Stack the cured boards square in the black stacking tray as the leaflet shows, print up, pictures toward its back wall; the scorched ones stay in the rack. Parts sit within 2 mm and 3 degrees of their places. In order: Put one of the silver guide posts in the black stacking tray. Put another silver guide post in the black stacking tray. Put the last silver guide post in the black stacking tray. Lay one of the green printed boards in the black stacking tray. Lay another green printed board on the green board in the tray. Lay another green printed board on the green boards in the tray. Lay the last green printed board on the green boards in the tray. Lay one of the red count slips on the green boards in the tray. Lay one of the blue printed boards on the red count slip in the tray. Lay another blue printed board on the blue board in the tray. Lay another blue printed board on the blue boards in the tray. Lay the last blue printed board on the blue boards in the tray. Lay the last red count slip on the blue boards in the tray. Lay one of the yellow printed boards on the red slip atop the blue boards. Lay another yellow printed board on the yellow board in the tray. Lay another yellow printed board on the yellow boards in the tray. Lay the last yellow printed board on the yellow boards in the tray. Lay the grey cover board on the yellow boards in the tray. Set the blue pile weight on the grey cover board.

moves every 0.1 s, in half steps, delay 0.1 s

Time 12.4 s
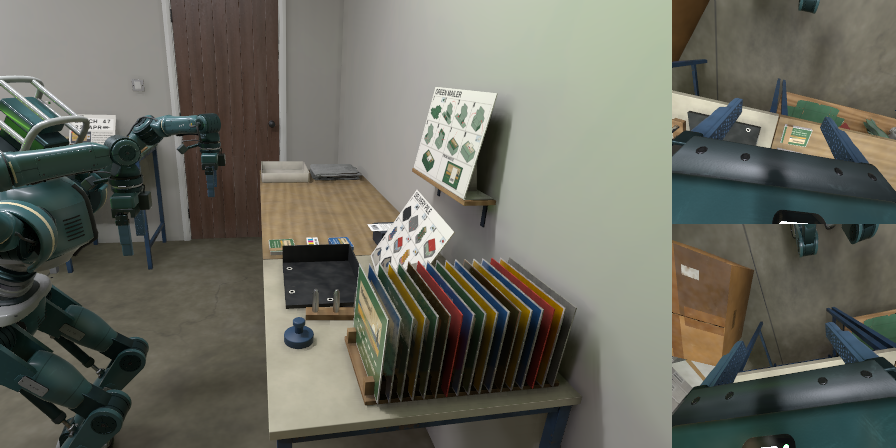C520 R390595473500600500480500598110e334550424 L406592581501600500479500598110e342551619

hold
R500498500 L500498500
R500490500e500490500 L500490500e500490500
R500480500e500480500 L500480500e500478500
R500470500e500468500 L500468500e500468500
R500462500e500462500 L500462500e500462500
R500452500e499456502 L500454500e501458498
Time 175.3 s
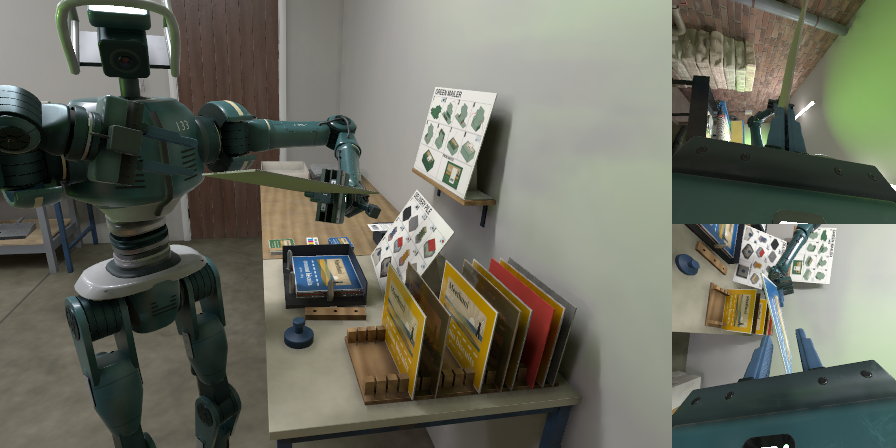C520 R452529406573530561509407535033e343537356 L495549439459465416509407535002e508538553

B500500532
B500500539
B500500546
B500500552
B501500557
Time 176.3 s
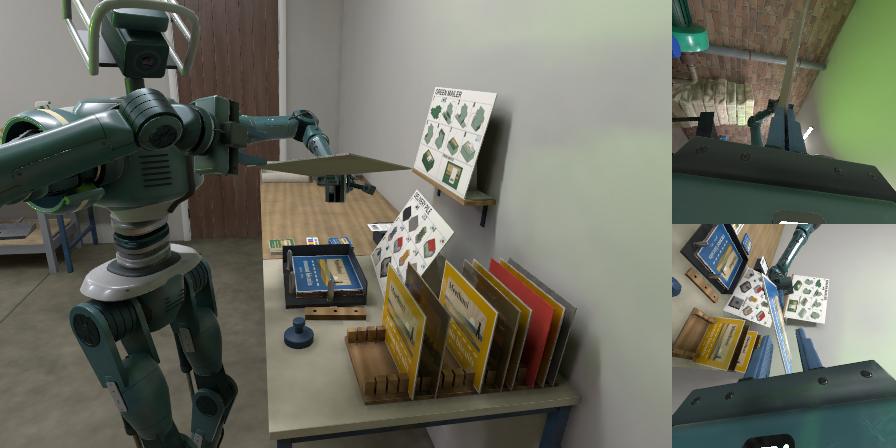C520 R476529431547530583496407536033e390537347 L504549477491465407496407535002e476538589

B501500582
B501500585
B501500587
B501501587
B501500588
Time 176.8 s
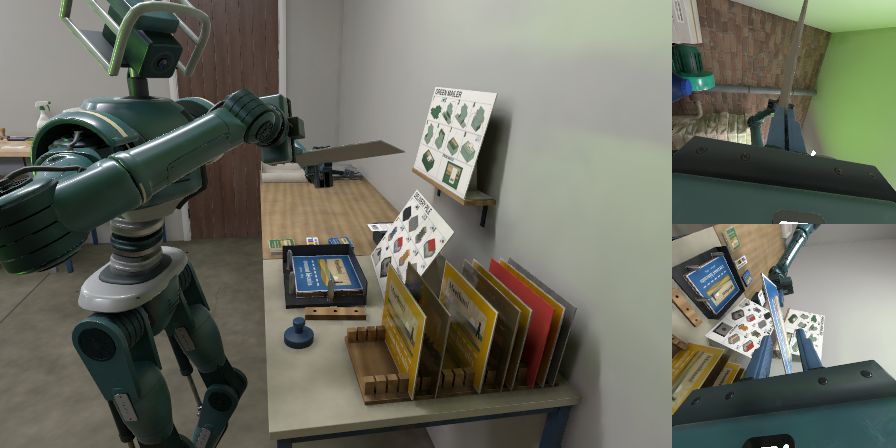C520 R487529458521530593486407533033e431537352 L501549511519465408486407533002e441538609

B501500588
L500498500498502499500 B500500587
B500500585
L500500500 B500500583
B501500581
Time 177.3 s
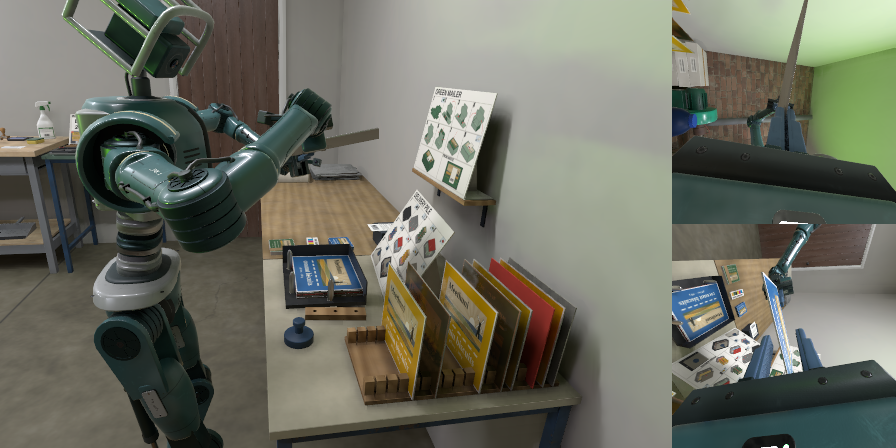C520 R490529489490530595476407527033e470537371 L487549543546465419476407527002e399538618

B501500578
B501500574
B501501571
B501501566
B500500561
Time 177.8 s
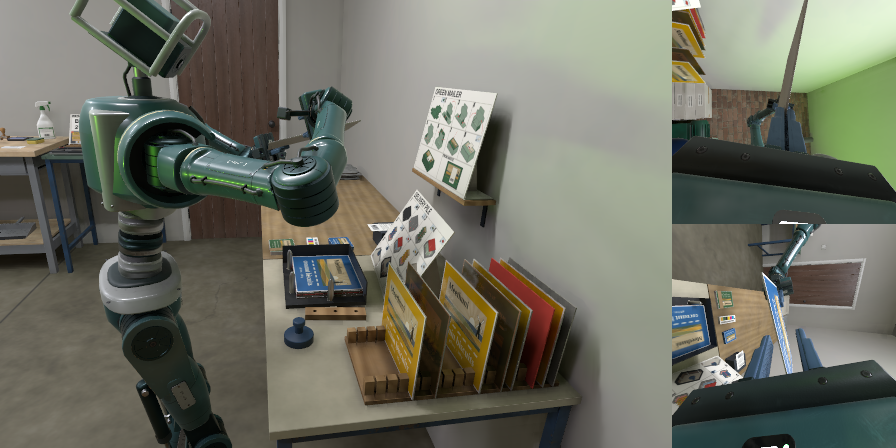C520 R485529516464530589469407519033e498537397 L466549567567465435470407519002e362538614

B500500555
B500500549
B501500542
B500500536
B500500529
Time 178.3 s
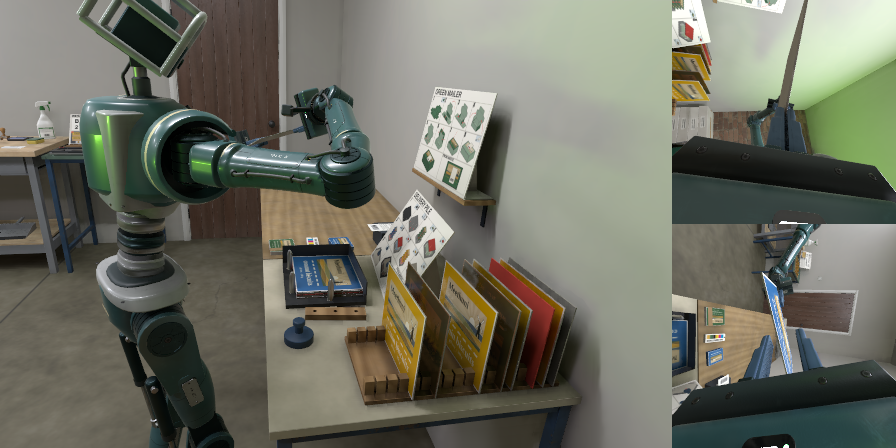C520 R476529533448530580466407513033e512537418 L449549580578465449466407513002e337538606

B500500522
B500500515
B500500508
hold
hold
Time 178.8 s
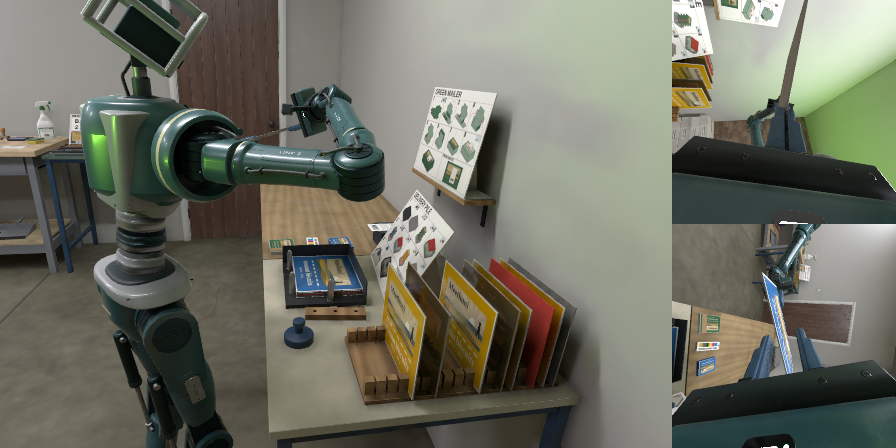C520 R472529539442530576465407510033e517537427 L441549584582465455466407511002e328538601

hold
hold
R492514512
R483528525499500502491
R473536539
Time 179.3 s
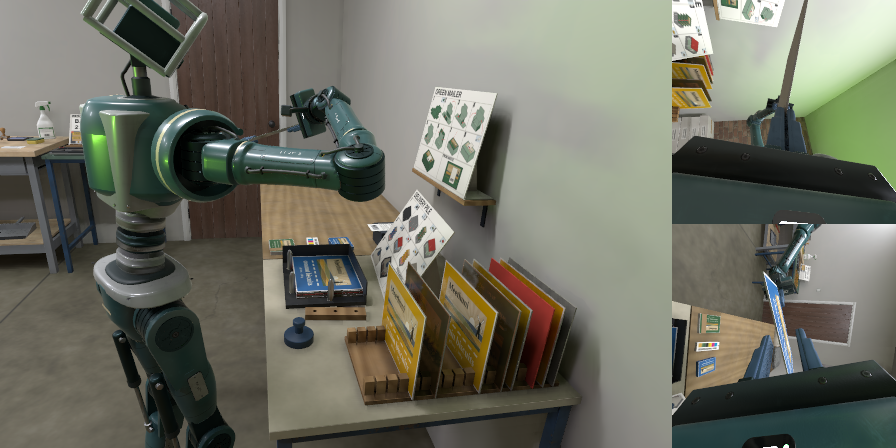C520 R471531541442530576466407510032e517537428 L441549583582465455466407511002e328538602

R468532546
R470524540
R478514528
R488504514
hold
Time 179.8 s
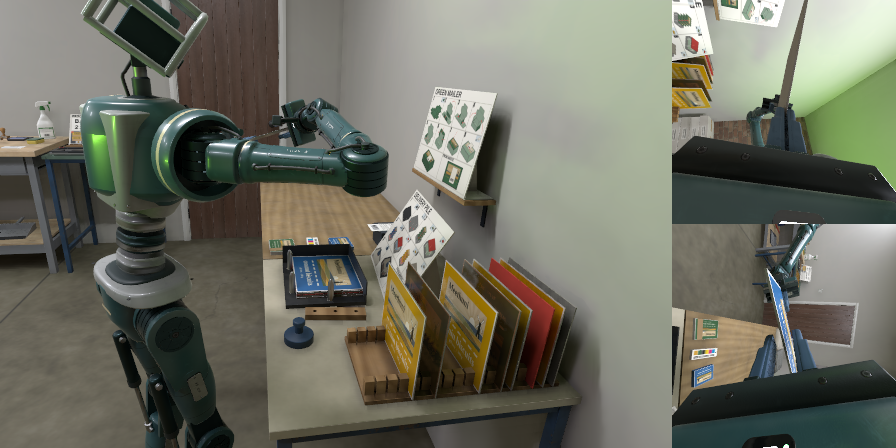C520 R465537550442530576466407511024e519538438 L441549584582465455466407511002e328538602

hold
R501500498500500500476
hold
hold
hold
hold
